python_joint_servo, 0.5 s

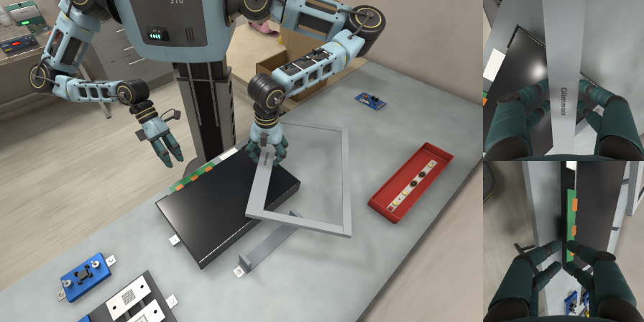R joints 36 40 -77 130 20 -64 39, 363 18 77, 43 48 -76, 51 57 64, 6, tips 18 -11 131, 19 11 131, -19 11 131, -19 -11 131. L joints 27 80 -47 134 68 -85 -44, 328 296 90, 0 5 -100, 10 99 5, 37, tips 19 27 131, 19 -26 131, -19 -26 131, -19 27 131. Torso joints 739. Base. Camera 814 308 645, -63 -12 -76, -14 99 -3
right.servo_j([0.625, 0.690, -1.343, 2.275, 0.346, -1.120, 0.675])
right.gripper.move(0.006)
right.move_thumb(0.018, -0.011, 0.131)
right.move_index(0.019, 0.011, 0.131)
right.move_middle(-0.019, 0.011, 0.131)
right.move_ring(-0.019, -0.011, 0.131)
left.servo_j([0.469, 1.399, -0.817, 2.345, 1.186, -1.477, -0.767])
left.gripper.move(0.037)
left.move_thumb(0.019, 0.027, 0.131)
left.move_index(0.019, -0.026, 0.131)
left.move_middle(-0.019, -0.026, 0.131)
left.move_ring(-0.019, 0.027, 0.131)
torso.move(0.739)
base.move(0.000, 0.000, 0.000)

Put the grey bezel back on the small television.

right.servo_j([0.624, 0.690, -1.343, 2.276, 0.345, -1.120, 0.675])
right.move_index(0.019, 0.012, 0.131)
left.servo_j([0.667, 0.918, -1.019, 2.300, 1.002, -1.767, -0.918])
left.gripper.move(0.022)
left.move_thumb(0.019, 0.015, 0.128)
left.move_index(0.019, -0.008, 0.126)
left.move_middle(-0.019, -0.009, 0.126)
left.move_ring(-0.019, 0.010, 0.126)
